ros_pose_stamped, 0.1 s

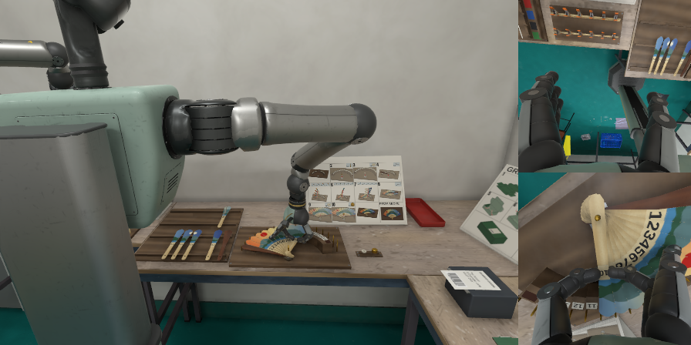R 412 -411 31, 2 4 -100, 40 92 5, 8, tips 0 -15 129, 23 90 139, 0 11 130, -23 89 140. L 418 358 416, -1 0 -100, 0 -100 0, 126, tips 0 76 145, 23 -74 147, 0 -74 147, -23 -74 147. Base. Camera -510 -392 632, 94 11 -33, 10 -99 -5
right_pose: {position: {x: 0.4123, y: -0.4105, z: 0.0312}, orientation: {x: 0.204, y: 0.979, z: 0.023, w: 0.007}}
right_gripper: {position: 0.0081}
right_thumb: {thumb_x: 0.0000, thumb_y: -0.0146, thumb_z: 0.1291}
right_index: {index_x: 0.0230, index_y: 0.0901, index_z: 0.1392}
right_middle: {middle_x: 0.0000, middle_y: 0.0113, middle_z: 0.1304}
right_ring: {ring_x: -0.0230, ring_y: 0.0888, ring_z: 0.1397}
left_pose: {position: {x: 0.4181, y: 0.3584, z: 0.4158}, orientation: {x: 1.000, y: -0.001, z: -0.004, w: 0.002}}
left_gripper: {position: 0.1261}
left_thumb: {thumb_x: 0.0000, thumb_y: 0.0757, thumb_z: 0.1449}
left_index: {index_x: 0.0230, index_y: -0.0741, index_z: 0.1465}
left_middle: {middle_x: 0.0000, middle_y: -0.0741, middle_z: 0.1465}
left_ring: {ring_x: -0.0230, ring_y: -0.0741, ring_z: 0.1465}
base: {forward: 0.0000, left: 0.0000, turn_left: 0.000}

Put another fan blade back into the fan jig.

right_pose: {position: {x: 0.4122, y: -0.4104, z: 0.0310}, orientation: {x: 0.204, y: 0.979, z: 0.023, w: 0.007}}
right_gripper: {position: 0.0000}
right_thumb: {thumb_x: 0.0000, thumb_y: -0.0127, thumb_z: 0.1285}
right_index: {index_x: 0.0230, index_y: 0.0941, index_z: 0.1362}
right_middle: {middle_x: 0.0000, middle_y: 0.0078, middle_z: 0.1286}
right_ring: {ring_x: -0.0230, ring_y: 0.0884, ring_z: 0.1389}
left_pose: {position: {x: 0.4179, y: 0.3583, z: 0.4159}, orientation: {x: 1.000, y: 0.000, z: -0.004, w: 0.002}}
base: {forward: 0.0001, left: 0.0000, turn_left: 0.000}
